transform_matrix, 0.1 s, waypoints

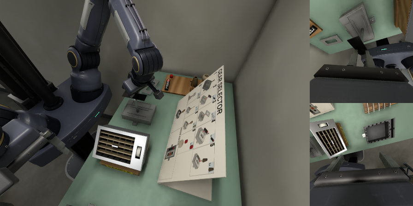R 380 -220 284, 0 0 -100, 0 -100 0, 110. L 354 158 171, -44 16 -88, -35 -94 0, 22. Base. Camera 632 -181 592, -31 58 -75, 89 45 -2
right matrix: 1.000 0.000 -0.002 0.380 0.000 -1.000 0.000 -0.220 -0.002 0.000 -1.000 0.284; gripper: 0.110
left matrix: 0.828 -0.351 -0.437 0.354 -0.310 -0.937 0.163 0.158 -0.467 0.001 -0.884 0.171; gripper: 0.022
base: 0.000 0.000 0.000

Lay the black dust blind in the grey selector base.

right matrix: 1.000 0.000 -0.001 0.379 0.000 -1.000 0.000 -0.219 -0.001 0.000 -1.000 0.284
left matrix: 0.826 -0.355 -0.438 0.357 -0.312 -0.935 0.169 0.157 -0.470 -0.003 -0.883 0.161; gripper: 0.000
